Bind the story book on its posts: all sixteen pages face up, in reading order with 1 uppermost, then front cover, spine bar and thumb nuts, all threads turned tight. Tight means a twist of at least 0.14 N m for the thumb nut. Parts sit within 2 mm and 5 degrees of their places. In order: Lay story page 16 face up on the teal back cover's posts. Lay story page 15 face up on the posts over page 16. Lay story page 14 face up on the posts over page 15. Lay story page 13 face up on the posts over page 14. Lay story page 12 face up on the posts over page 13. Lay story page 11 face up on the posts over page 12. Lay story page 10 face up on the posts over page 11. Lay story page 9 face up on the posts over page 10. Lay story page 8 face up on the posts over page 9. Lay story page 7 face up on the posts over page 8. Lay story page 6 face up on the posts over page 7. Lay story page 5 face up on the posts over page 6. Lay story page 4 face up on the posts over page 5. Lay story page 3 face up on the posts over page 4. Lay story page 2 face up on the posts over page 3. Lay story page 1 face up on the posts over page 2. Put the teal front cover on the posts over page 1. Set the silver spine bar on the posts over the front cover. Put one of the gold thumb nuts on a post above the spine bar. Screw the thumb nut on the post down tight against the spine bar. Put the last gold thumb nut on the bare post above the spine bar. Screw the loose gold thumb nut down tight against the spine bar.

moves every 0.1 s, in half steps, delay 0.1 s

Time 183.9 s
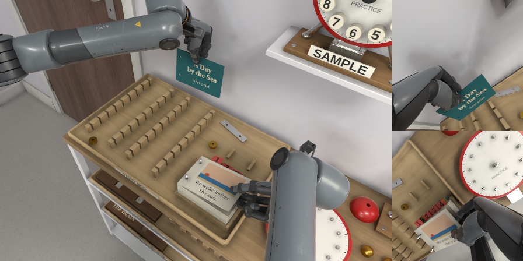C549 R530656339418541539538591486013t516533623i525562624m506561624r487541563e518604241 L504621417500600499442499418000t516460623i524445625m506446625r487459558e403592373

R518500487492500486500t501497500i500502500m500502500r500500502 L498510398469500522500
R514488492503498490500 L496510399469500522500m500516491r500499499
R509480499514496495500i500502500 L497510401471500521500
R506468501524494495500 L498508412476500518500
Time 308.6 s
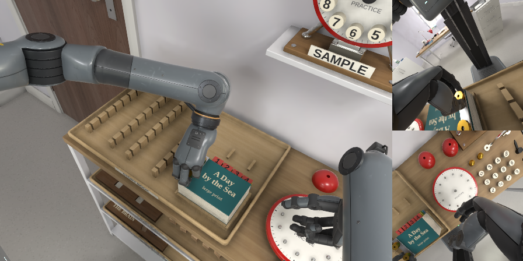C549 R553638318422552534548585480045t517516623i526578625m506578624r487540566e530588228 L498656351500600499543500590018t518470623i525436624m506436624r486457556e425593375

L503500498500514500500t500502500m500499500
L503500498500500500500t499502500i500499500m500498500
L500500497500486500500t500502500i500498500m500497500
L499500498500472500500t500504500i500497500m500496500
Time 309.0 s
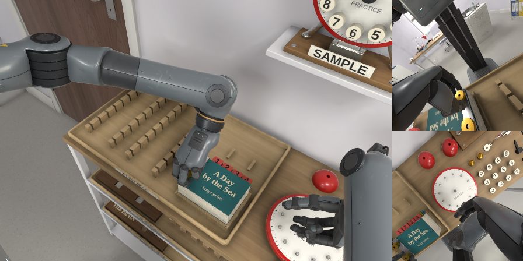C549 R554639318422552534548585480045t517516623i526578625m506578624r487540566e530588228 L499656351500600500549500587022t518473623i525434625m506434624r486457556e429592372

L498502501500456500500
L498502501500438500500t500502500
L498500501500420500500t499501500i500498500m500498501r500501504e429504549
L498500501502410499500t499501500i500498500r500503506
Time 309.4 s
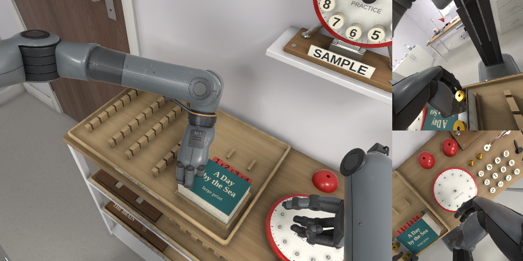C549 R554639318422552534548585480045t517516623i526578625m506578624r487540566e530588228 L499657351500600500511500599029t518476623i526431625m506431624r486457556e421594378

L497500500502408499500i500498500m500498501r500501506
L497500500499408498500t499501500r500501505
L497502500499408498500t499501500m500499500r500501505e428486530
L499502498499410498500e442494519
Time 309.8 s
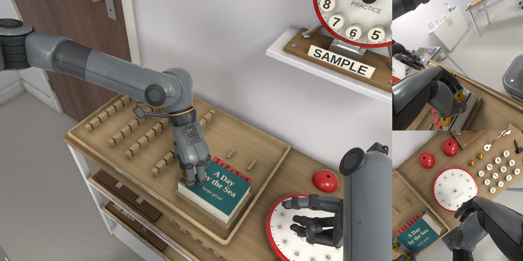C549 R553638318422552534548585480045t517516623i526578625m506578624r487540566e530588228 L498657351499600501445499583032t517477623i526429625m506429625r487459563e404593388

L500498497500414497500e446526507
L499498498500414497500
L499500498502410499500
L500500500502408499500
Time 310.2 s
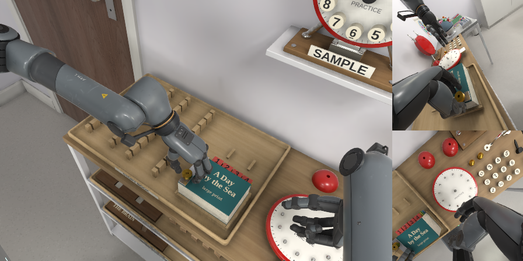C549 R553639318422552534548585480045t517516623i526578625m506578624r487540566e530588228 L498657351499600500403499523032t517477623i526429625m506429625r487460566e391600389

L502498499502406499500
L502498499502406499500
L502500499502406499500
L501500502503406500500t500498500i500503500m500503500
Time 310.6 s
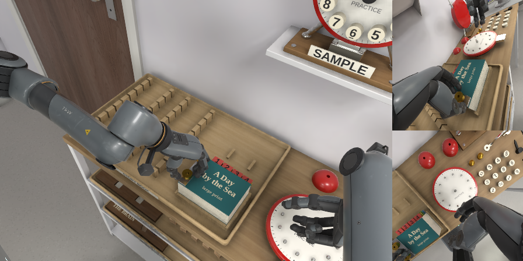C549 R553638318422552534548585480045t517516623i526578625m506578624r487540566e530588228 L498656350500600499407499463032t517477623i526429625m506429625r487460566e392610384

L500498500503418500500t500495500i500505500m500505500
L499500498503432500500i500505500m500505500
L500500500503450500500t500496500i499505500m500505500e539514469
L500500500501468502500t500497500i500504500m500504500
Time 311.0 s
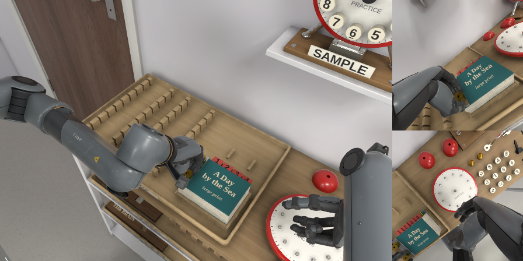C549 R554639318422552534548585480045t517516623i526578625m506578624r487540566e530588228 L498656350501600499445500416023t517473623i525434625m506434625r487460566e404620373

L500500500501486502500t500501500i500501500m500501500
L498500501501496502500t501496499i500502499m500501499
Lt501490497i500504498m500504498r500500497
Lt501485496i499507498m500506497
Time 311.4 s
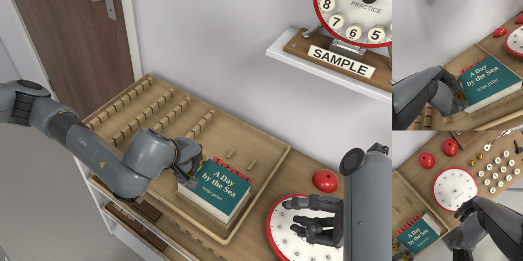C549 R553639318422552534548585480045t517516623i526578625m506578624r487540566e530588228 L498656351500600500451500413020t517473623i525436624m506436624r487460566e406621371

L500500500500502500500r500500497
L500500500500512500500i499507498m500506498r500500497
L500500500500526500500r500500497
L498500501500546500500r500500497
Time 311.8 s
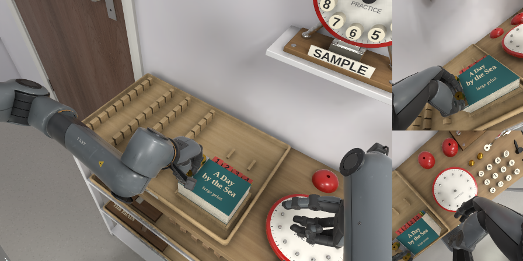C549 R553639318422552534548585480045t517516623i526578625m506578624r487540566e530588228 L498656350500600500446500416018t517471623i525437624m506437624r487460562e405620372

L500500503500564500500r500500497
L501500502500584500500e448460547
L501502502500598500500
L501502502500604500500t501486496r500499498
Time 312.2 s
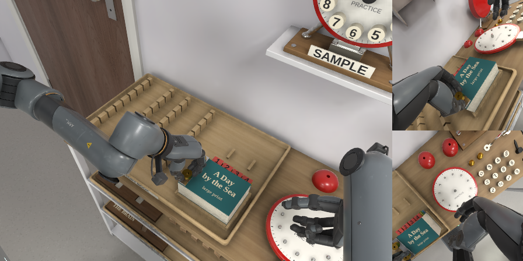C549 R553638318422552534548585480045t517516623i526578625m506578624r487540566e530588228 L498656350499600500410500456018t517471623i525437624m506437624r487460559e396615380

L501502502498604501500
L501502502497598500500e496424535
L501504502497592500500r500499499
L502504503498588501500
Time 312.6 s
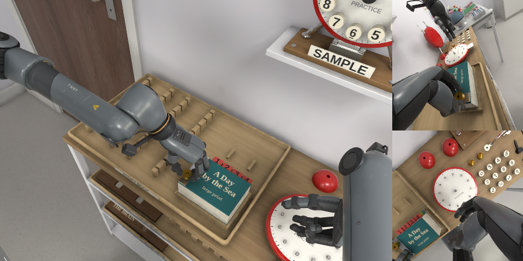C549 R553638318422552534548585480045t517516623i526578625m506578624r487540566e530588228 L498657350500600501404499529018t517471623i525437624m506438624r487459557e391601389

L502504503498588501500
L504504502498590501500
L503502500498598501500
L503502500498604501500
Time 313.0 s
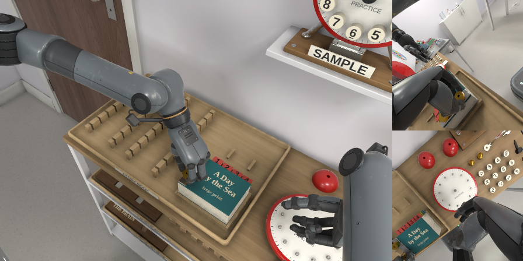C549 R553638318422552534548585480045t517516623i526578625m506578624r487540566e530588228 L498657351500600501444499583017t517471623i525436624m506438623r487458557e400591390

L504502499498606501500
L503500498498602501500
L503500498498590501500
L503500498500572503500t500491498i500505499m500502499r500499500
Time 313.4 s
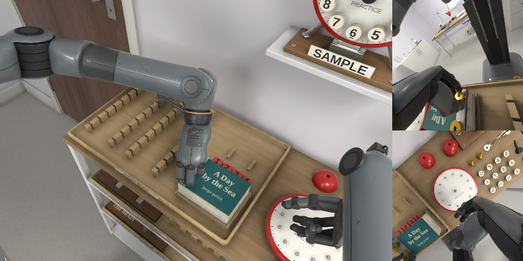C549 R553638318422552534548585480045t517516623i526578625m506578624r487540566e530587228 L498656351501600500517500599017t517471623i525436624m506438623r487458557e417593381

L502500499501552502500t500498500i500501500m500501500r500499500
L502500499501532502500t500501500i500499500m500499500r500501500
L502500499501516502500t500502500m500499500r500501500
L500502500500502500500t500502500i500499500m500498500
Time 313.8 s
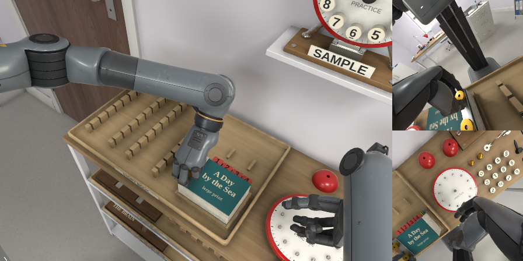C549 R553639318422552534548585480045t517516623i526578625m506578624r487540566e530587228 L498656351500600500548500587020t518472623i525434625m506437624r487458557e428592373

L499500498500486500500t500503500i500498500m500497500
L500500500500470500500t500504500i500496500m500496500e478498521
L500500500500452500500t500503500m500495500r500500501
L498500501500432500500t500503500m500495501r500501505
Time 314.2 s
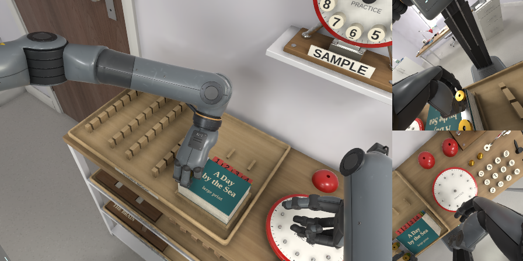C549 R554639318422552534548585480045t517516623i526578625m506578624r487540566e530588228 L499657351500600500535500594026t517475623i526431625m506434624r487458557e426592375

L497500500500414500500i500498500m500496501r500502506e421506552
L496502501502402499500m500497501r500502506
L496502501502396499500r500500505
L497500500499396498500r500499504
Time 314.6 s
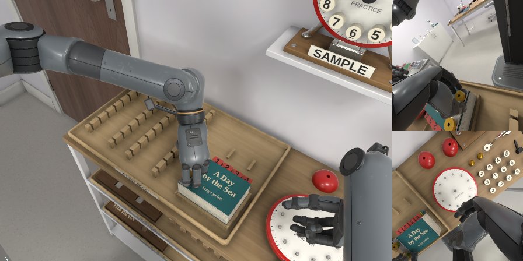C549 R553639318422552534548585480045t517516623i526578625m506578624r487540566e530588228 L498657351499600501469499595032t517477623i526429625m506429625r487461563e410593385

L499500498499402498500t499501501
L498502497499410498500e440526509
L500500497500412497500r500500501e446568490
L502498499500408497500
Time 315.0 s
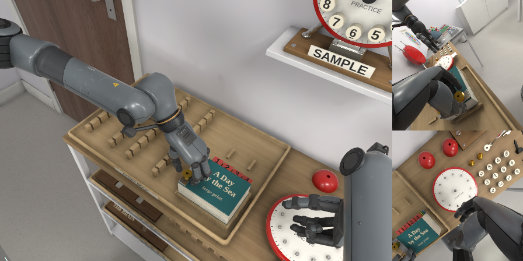C549 R554639318422552534548585480045t517516623i526578625m506578624r487540566e530588228 L498657351499600500414499551033t517478624i526429625m506429625r487459566e395594390

L500498500502402499500
L502498499502396499500
L502498499502394499500
L502498499502394499500t500498500m500501500
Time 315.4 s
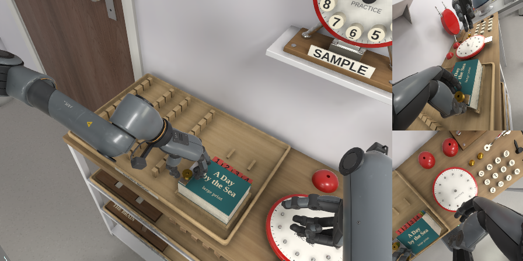C549 R553639318422552534548585480045t517516623i526578625m506578624r487540566e530587228 L498656350499600499405499469033t516478624i526429625m506429625r487459567e392613382

L500500500503402500500t500493500i500505500m500505500
L500500500503418500500
L500500500503438500500t500494500i500505500m500505500
L499500498504456502500t500496500i500505500m500504500e536512474
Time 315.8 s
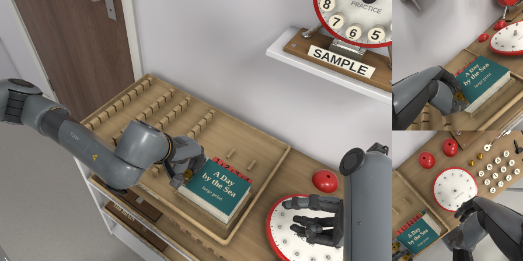C549 R554639318422552534548585480045t517516623i526578625m506578624r487540566e530587228 L498656350501600499440499420022t516472624i525433625m506434625r487459567e402623371

L500500500504476502500t501496499i500501500m500502500
L500500500501492502500t501492497i500503499m500503498r500500498
L498500501500498500500t502487496i500504499m500505498r500500497
Lt502489497i500504499m500504498
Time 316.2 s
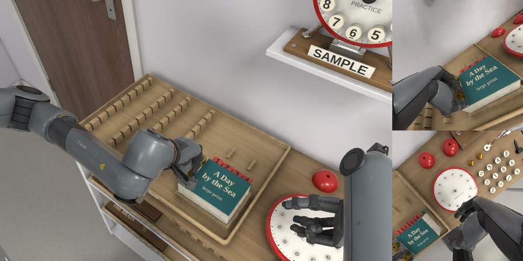C549 R553639318422552534548585480045t517516623i526578625m506578624r487540566e530588228 L498656350500600500450500414019t516470623i525435624m506435624r487459566e405623370

Lt502487496i500505498m500505498r500500497
L501498502500506500500t502486496i500506498r500500497
L501498502500518500500t502485496i499507498m500506498
L500498503500534500500r500500497
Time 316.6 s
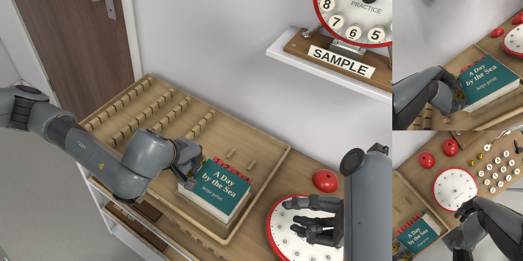C549 R554639318422552534548585480045t517516623i526578625m506578624r487540566e530588228 L498656350500600500447500415017t517469623i525435624m506436624r487459562e404623370

L501498502500550500500
L501500502500568500500r500500497
L501500502500584500500e449458549
L501500502500594500500
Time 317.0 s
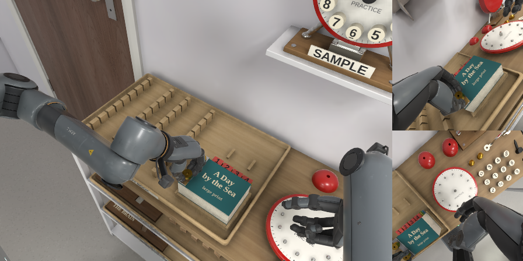C549 R553638318422552534548585480045t517516623i526578625m506578624r487540566e530588228 L498657350500600500417500445017t517470623i525436624m506437624r487459559e397620376

L502500503498596501500t500485496r500499498
L502502503497596500500
L501502502499596498500
L501502502499594498500t500486496i500505499m500503499r500498499
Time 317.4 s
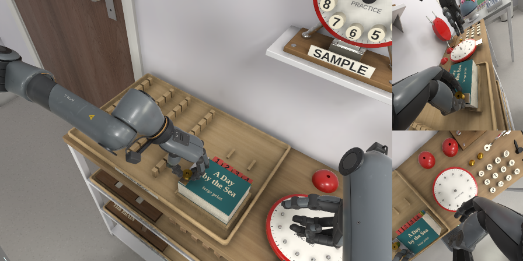C549 R553638318422552534548585480045t517516623i526578625m506578624r487540566e530588228 L498657350500600501402499522017t517470624i525436624m506437624r487458557e390604387

L504504502498592501500t500487496
L504502502498592501500t500488496i500504499r500499500
L504502502498594501500m500503499
L504502499497594500500
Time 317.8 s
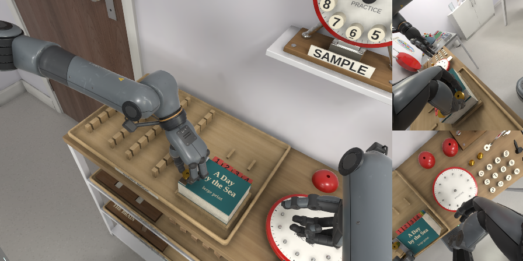C549 R553638318422552534548585480045t517516623i526578625m506578624r487540566e530588228 L497657351499600501432499573017t517469623i525435624m506437624r486457556e396595389

L504502499497596500500t500486496i500506498
L504500499500596500500m500504499
L505500496500596500500i500507498m500505498
L505500496498588501500t499486496
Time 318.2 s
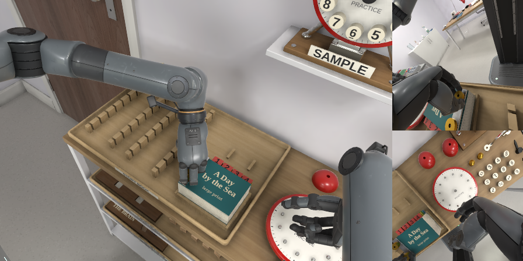C549 R553638318422552534548585480045t517516623i526578625m506578624r487540566e530588228 L498657351500600501497499600017t517469623i525435624m506436624r486457556e412595383

L505500496498576501500
L504500495500560500500t499493498i500504499m500503499
L502500496500542500500t500501500i500501500m500500501
L502500496500524500500t500501500i500499500m500499500
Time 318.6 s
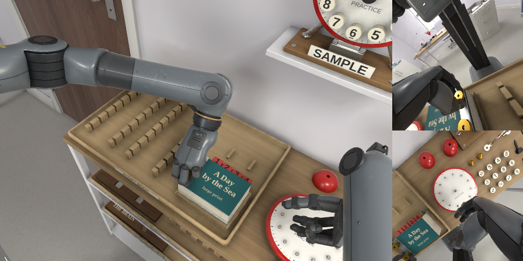C549 R553638318422552534548585480045t517516623i526578625m506578624r487540566e530588228 L498657351500600500546500589017t517469623i525435624m506436624r486457556e426594374

L503500498500510500500t500501500i500498500m500498500
L502500499500498500500t500502500i500498500m500497500
L502500499500486500500t500503500i500497500m500497500e490494510
L499500498500468500500t500507500i501495500m500495500r500501504
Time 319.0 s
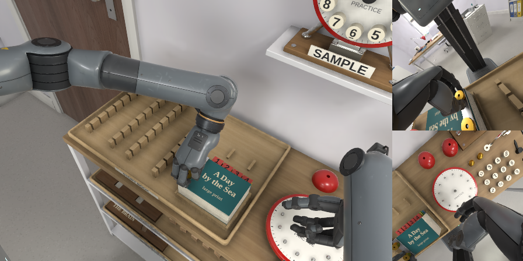C549 R554639318422552534548585480045t517516623i526578625m506578624r487540566e530588228 L499657351500600500548500588023t518472623i525432624m506433624r486457556e428593372

L498500501502450499500r500502506
L498500501500434500500t499504500i500498500m500496500r500503507
L498500501500418500500r500501506e428510547
L497502500500408500500
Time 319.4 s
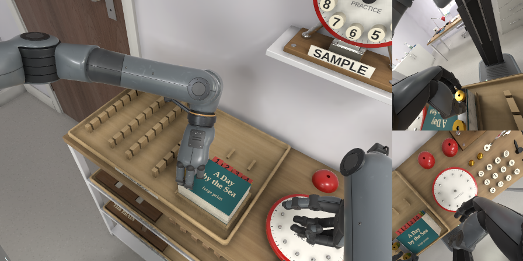C549 R554639318422552534548585480045t517516623i526578625m506578624r487540566e529588228 L499657351499600500510500599033t517478623i526428624m506429624r487460563e420595378

L497502500499406498500r500500503
L499500498500406497500e420496536
L500500500500408497500
L499500498499410498500e437512516
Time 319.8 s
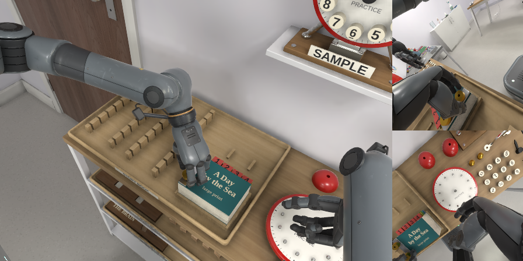C549 R553638318422552534548585480045t517516623i526578625m506578624r487540566e530587228 L498657351499600501436499577033t517478623i526428624m506428624r487460567e399595389

L499500498499412498500e442538502
L499500498502410499500
L500498500502408499500
L500498497502406499500
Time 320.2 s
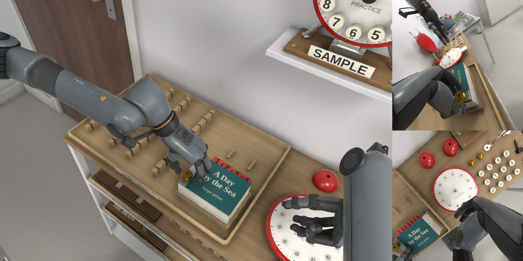C549 R553638318422552534548585480045t517516623i526578625m506578624r487540566e530588228 L498657351499600500404499527033t517478623i526428624m506428624r487460567e391601389

L502498499502406499500
L502500499502404499500
L500500500502404499500
L500498500503410500500t500496500i500503500m500504500
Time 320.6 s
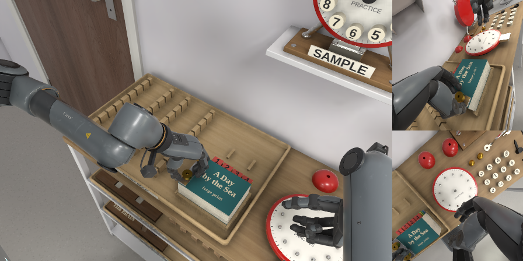C549 R553639318422552534548585480045t517516623i526578625m506578624r487540566e530588228 L498657350500600498409499458033t517478623i526428624m506428624r487460567e392614381

L500498500503422500500t500495500i500504500
L500500500503438500500m500504500
L499502498504456502500t500496500i500504500m500504500e536512472
L499500498502474503500t500497500i500504500m500504500
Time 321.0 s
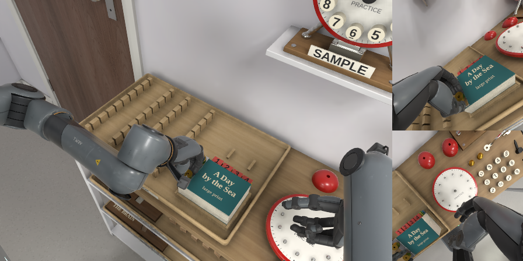C549 R554639318422552534548585480045t517516623i526578625m506578624r487540566e530588228 L498656350501600499444500417025t517474623i525432624m506432624r487460567e402623371

L500500500501488502500t500497500i500504500m500504500
Lt500499500i500500501m500501500
L498500501t501493498i500502499m500502499r500500498
Lt501487496i500505498m500505498r500500497
Lt501486496i500506498m500506498
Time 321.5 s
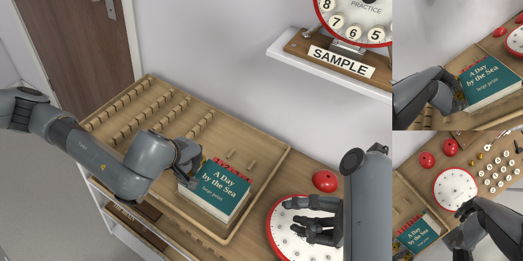C549 R553639318422552534548585480045t517516623i526578625m506578624r487540566e530588228 L498656350500600500451500413020t517472623i525435625m506435624r487460566e405623369

Lt501486496i499507498m500506498r500500497
L501500502500510500500m500506498r500500497
L501500502500522500500
L500500500500542500500r500500497
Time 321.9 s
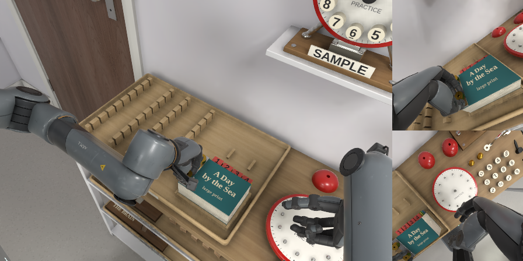C549 R553639318422552534548585480045t517516623i526578625m506578624r487540566e530588228 L498657350500600500446500416017t517470623i525436624m506437624r487460562e404623370

L501500502500562500500
L501502502499580498500e447464550
L501502502497596500500i500505499r500499498
L501502502498604501500
